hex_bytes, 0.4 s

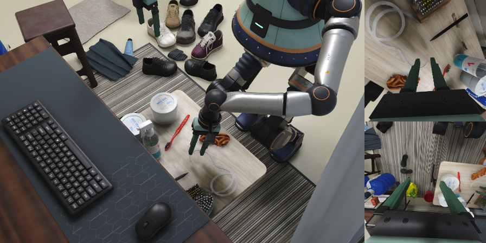R -152 886 1075, 0 100 0, 63 0 -78, 80. L 0 1100 700, -26 95 -14, -96 -27 -7, 27. Camera 1750, -3 80 60, 100 4 0

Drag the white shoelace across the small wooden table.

80080080080080080000078383E7D18567CFB45A9B
